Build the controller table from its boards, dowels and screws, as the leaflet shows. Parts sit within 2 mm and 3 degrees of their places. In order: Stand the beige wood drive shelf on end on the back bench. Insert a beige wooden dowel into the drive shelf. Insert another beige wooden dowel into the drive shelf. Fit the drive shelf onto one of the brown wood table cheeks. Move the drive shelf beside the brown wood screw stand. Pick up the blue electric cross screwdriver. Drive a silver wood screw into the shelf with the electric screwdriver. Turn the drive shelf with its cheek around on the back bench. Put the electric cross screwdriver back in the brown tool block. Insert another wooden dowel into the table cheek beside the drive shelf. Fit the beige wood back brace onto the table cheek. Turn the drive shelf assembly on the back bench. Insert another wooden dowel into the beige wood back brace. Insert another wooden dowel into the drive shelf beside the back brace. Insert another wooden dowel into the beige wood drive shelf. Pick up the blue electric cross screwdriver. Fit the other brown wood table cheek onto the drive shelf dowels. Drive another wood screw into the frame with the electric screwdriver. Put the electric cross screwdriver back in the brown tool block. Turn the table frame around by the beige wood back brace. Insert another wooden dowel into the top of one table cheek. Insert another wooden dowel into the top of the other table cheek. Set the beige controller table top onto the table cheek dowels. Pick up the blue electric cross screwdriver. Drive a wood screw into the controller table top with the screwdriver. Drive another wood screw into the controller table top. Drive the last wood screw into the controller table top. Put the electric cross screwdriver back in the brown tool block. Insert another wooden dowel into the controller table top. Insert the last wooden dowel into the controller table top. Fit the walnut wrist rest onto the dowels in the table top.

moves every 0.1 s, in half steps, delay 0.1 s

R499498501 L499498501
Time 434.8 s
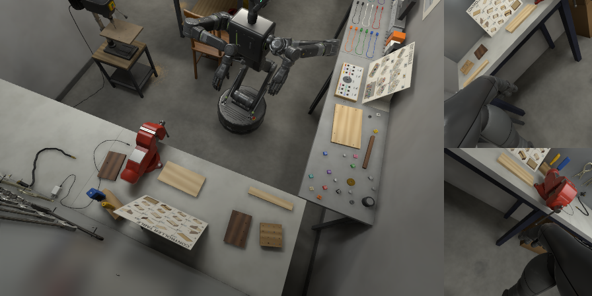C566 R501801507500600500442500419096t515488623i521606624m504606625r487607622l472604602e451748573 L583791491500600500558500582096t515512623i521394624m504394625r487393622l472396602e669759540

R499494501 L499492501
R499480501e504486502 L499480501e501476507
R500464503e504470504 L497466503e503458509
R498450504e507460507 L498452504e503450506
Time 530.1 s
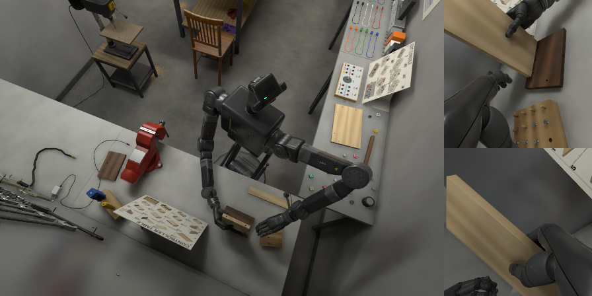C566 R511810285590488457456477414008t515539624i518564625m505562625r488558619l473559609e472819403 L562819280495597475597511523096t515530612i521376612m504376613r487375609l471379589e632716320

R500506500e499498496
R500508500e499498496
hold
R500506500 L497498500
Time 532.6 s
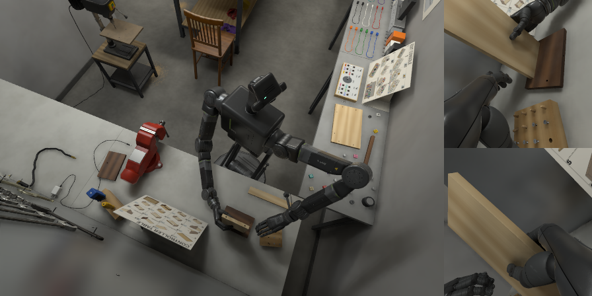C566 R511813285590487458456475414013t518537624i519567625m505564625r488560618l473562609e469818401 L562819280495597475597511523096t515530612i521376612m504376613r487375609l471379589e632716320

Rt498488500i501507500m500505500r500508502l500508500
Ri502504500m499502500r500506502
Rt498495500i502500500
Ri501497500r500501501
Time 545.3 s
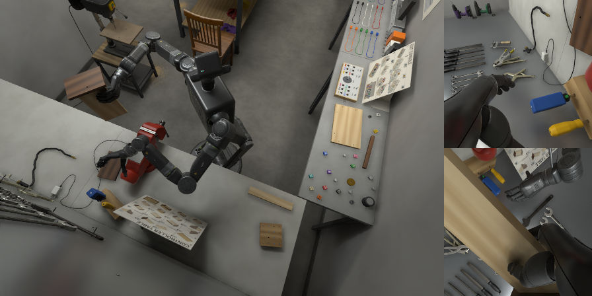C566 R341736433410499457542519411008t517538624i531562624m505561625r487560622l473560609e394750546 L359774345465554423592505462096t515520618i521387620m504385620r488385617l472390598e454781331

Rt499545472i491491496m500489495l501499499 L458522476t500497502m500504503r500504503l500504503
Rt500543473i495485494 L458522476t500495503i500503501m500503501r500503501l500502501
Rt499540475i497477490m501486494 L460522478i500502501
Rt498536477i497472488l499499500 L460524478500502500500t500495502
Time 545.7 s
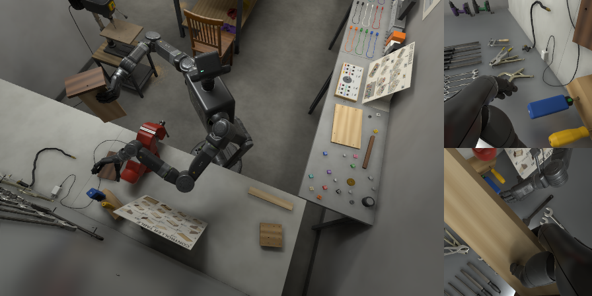C566 R341736433410499457542519411009t515542623i523568625m504563625r487559621l473559609e394750546 L349779340466554423593505462096t515515622i521395624m504394625r488393622l472397603e451781334

L462524475t500496501m500501500
L464524474t500490503i500504501m500503500
Ri504471488l500501500 L463524472500502500500t500497501i500501500m500501500
L467522474t500502500i500499500m500499500
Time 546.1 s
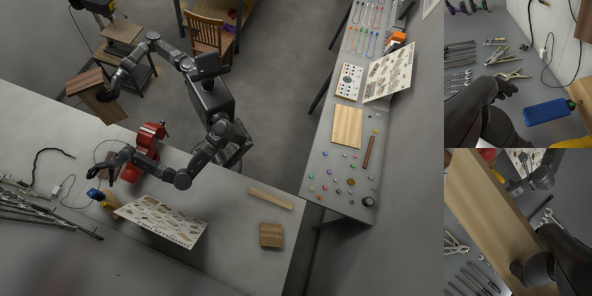C566 R341736433410499457542519411008t516542623i515566624m504562625r487557620l472558609e394750546 L340785336465554423592505462096t515509624i521397625m504396625r488395622l472400605e448781336

L472518479
Rt495537477i501473489l500499500 L483510485i500499500
L496502493
Ri500475490
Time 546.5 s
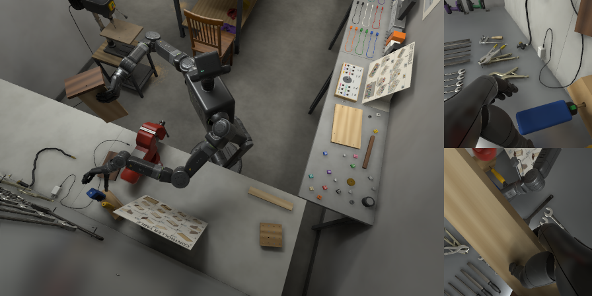C566 R341736433410499457542519411008t516540623i521565625m505562625r487558621l472559609e394750546 L334789331465554423592504461096t515510624i521396625m504396625r488395622l472400605e446780339

Ri499476490r501493497l500501500
Ri497477491
Rt497540476i495480493l501500500
hold
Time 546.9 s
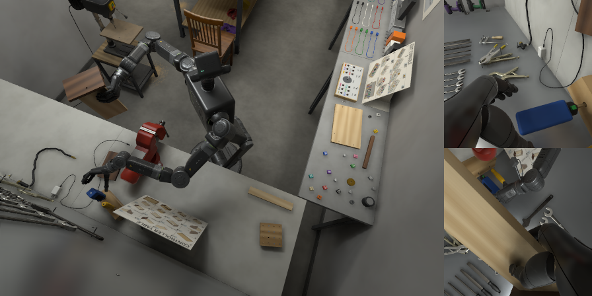C566 R342736433410499457542520411009t515539624i524563625m505562625r488560621l472560609e394750546 L334789331465554423592505461096t515510624i521396625m504396625r488395622l472400605e446780339

Rt498539476i497478491l500499500
Lt500501500i500499500
Ri498476490 Li500498499m500499500r500499500l499496498
Lt500501499m500498500r500498500
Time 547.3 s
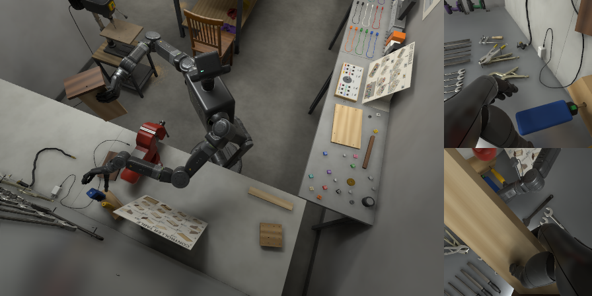C566 R341736433410499457542519411009t515540623i521564625m505562625r487559621l473559609e394750546 L334789331465554423592505461096t515511623i521396625m504396625r488395622l472400605e446780339

Lt500501500
Ll500498499
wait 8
Rt499538477m500486493l500501500
hold
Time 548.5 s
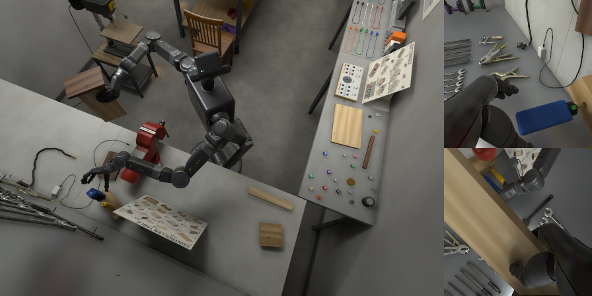C566 R341736433410499457542519411008t515540623i520565625m505562625r487559621l472559609e394750546 L334789331465554423592505461096t515512623i521398625m504394625r488393622l472395602e446780339

hold
hold
Rl500499500
hold
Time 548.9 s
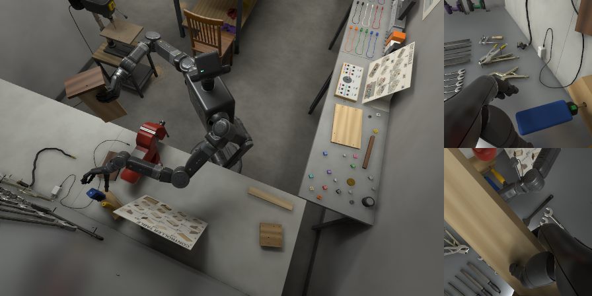C566 R341736433410499457542519411008t515540623i520565625m505562625r487559621l472560609e394750546 L334789331465554423592505461096t515512623i521398625m504394625r488393622l472395602e446780339

hold
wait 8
L496498498501490499500t500494502i500499500m500502500r500502500l500501501
L490500495501480499500t500488501i500505500m500507500r500507500l500505503
L488506490501484499500t500486501i500510500m500512500r500512500l501508504
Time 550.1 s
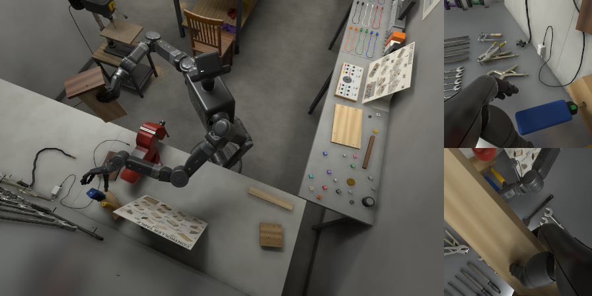C566 R342736433410499457542520411008t515540623i520565625m505562625r487559621l472559609e394750546 L333789331469555422594504465096t515509624i521398625m504395625r488395622l472396603e445780340

R503496500 L491514479500492497500i500510500m500512500r500511500l501508504
L495516472500498500500t500497500i500503500m500505500r500505500l500507503
L497516470i500499500r500504500l500502501
L495516469t500492500i500503500m500501500r500503500l500502501
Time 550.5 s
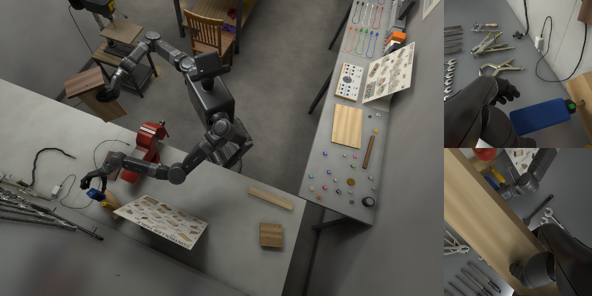C566 R341736433410499457542519411008t515540623i520565625m505562625r488559621l472559609e394750546 L330792326474555421596503471075t515498625i521408626m504407625r488406622l472406607e441779343

L494516470t500499500i500500499m500502500r500502500
L494516473t500496500i500501500r500501500
L494516473t500503500m500502500
L494514473i500501500
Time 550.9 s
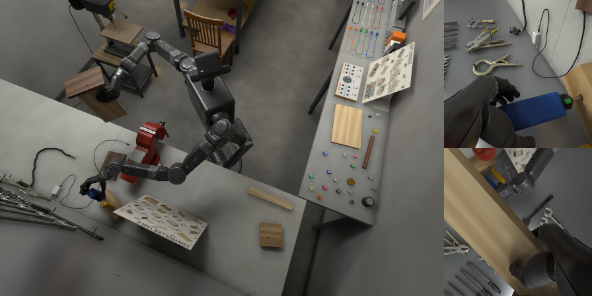C566 R341736433410499457542519411008t515540623i520565625m505562625r487559621l472559609e394750546 L328797320474555421596504471070t515494625i521409625m504408625r488409622l472407608e441779343

L495514474
L496514476
Rt500538477i500475489l500501500 L498510480
L500504489
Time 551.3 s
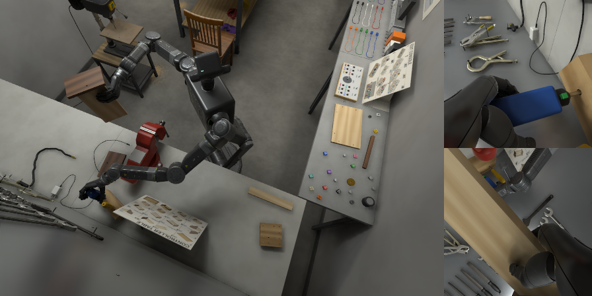C566 R341736433410499457542519411008t515540623i520565625m505562625r488559621l472559609e394750546 L327800315474555421596504471071t515496625i521410625m504409625r488409622l472407608e440778344

hold
Ri497478491l500499500
Lt500499500i500503500m500503500r500503500l500502501
Lt500497500i500505500m500505500r500505500l500505501
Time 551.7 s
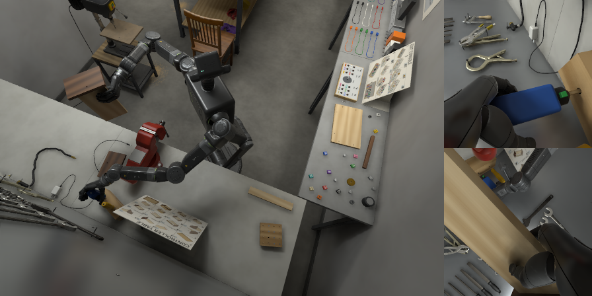C566 R341736433410499457542519411008t515539623i522564625m505562625r488559621l472559609e394750546 L326800314474555421596504471071t515496625i521410625m504410625r488409622l472407608e440778344

Li500505500m500505500r500505500
Ri498476490r501493497l500501500 Lt500496500i500505500m499505500r500505500l500505500
L504498499t500497500i500505500m499505500r500505500l500505500
Lt500497500i500505500m500505500r500505500l500505500
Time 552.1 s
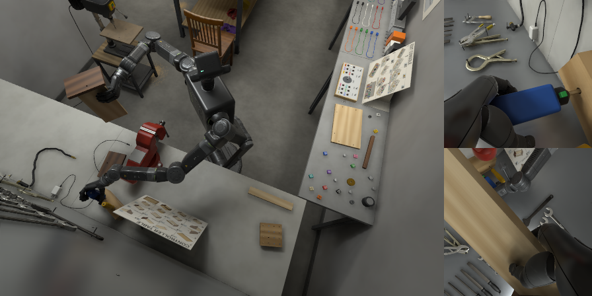C566 R341736433410499457542519411008t515540623i519564625m505562625r488558620l472559609e394750546 L326801314474555421596504471061t515492625i521416625m504416625r488416622l472414609e440778344

Rt500538477i502474489 Lt500497500i500505500m500505500r500505500l500506500
Lt500496500i500505500m500505500r500505500l500505500
Lt500496500i500505500m500505500r500505500l500505500
Ri498476490m500487494r501495498l500499500 Lt500496500i500505500m500505500r500505500l500505500
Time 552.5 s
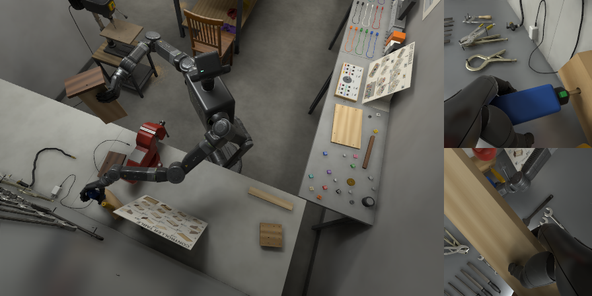C566 R341736433410499457542519411008t517539623i522564625m505561624r488557620l472560609e394750546 L327801314474555421596504471051t515488625i521423625m504422625r488422622l472421609e440778344

Lt500496500i500505500m500505500r500505500l500505500
Lt500495500i500505500m500505500r500505500l500505500
Rt498538477i501474489r500496498l500501500 Lt500495500i500505500m500505500r500505500l500505500
Ri502472488r500497499 Lt500495500i500505500m500505500r500505500l500505500
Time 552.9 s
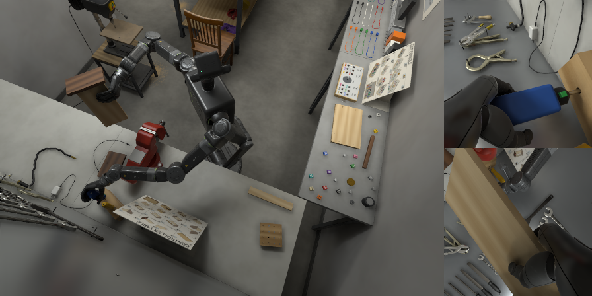C566 R341736433410499457542519411008t517540623i518565625m504561624r489555620l472559609e394750546 L327801314474555421596504471039t515483625i521429625m504429625r488428622l472428609e440778344

Lt500494500i500505500m500505500r500505500l500505500
Lt500494500i501500500m500505500r500505500l500505500
Rt497538477l500499500 Lt500494500m500505500r500505500l500505500
Lt500494500m500505500r500505500l500505500
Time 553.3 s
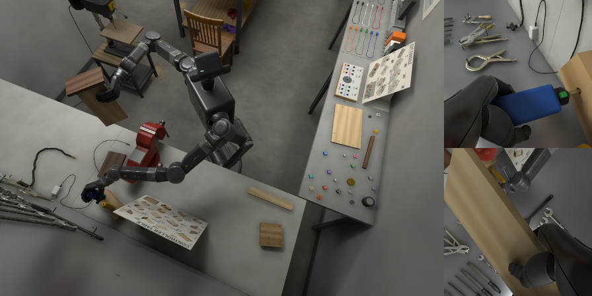C566 R341736433410499457542519411008t517540623i518565625m504561624r488556620l472560609e394750546 L326801314474555421596504471027t515476625i521432625m504435625r488435622l472434609e440778344

Lt500499500m500505500r500505500l500505500
Lm500505500r500505500l500505500
Lm500505500r500505500l500505500
Lm500505500r500501500l501505500
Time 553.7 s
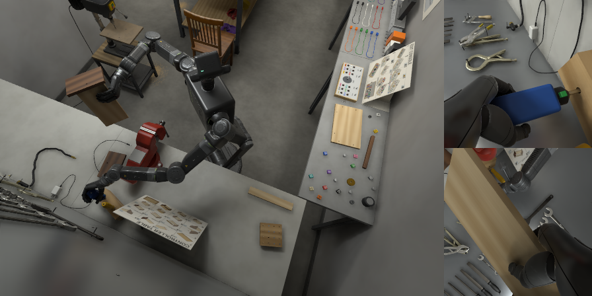C566 R342736433410499457542519411008t517540623i518565625m504561624r488556620l472559609e394750546 L327801314474555421596504471023t515475625i521431625m504442626r488441622l472441609e440778344

Lm500506500l501505500
Lm500506500
Lt501485496i499506498m500502498r500502499l500497500
Lt502473491i499513496m501503496r500504499
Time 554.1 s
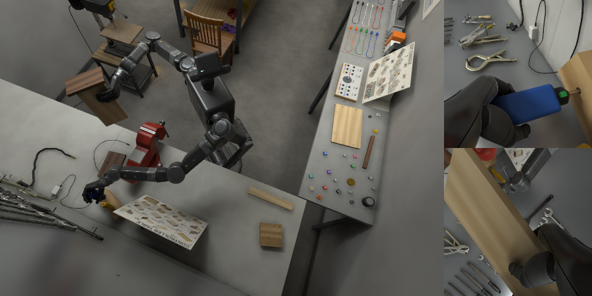C566 R341736433410499457542519411008t517540623i518565625m504561624r488556620l472559609e394750546 L327801314474555421596504471019t515475625i521432625m504448626r488441622l473446609e440778344

Lt503467487i499517495m501506496r500505498
Lt503473489m500506497r501506498
hold
Lm500502499
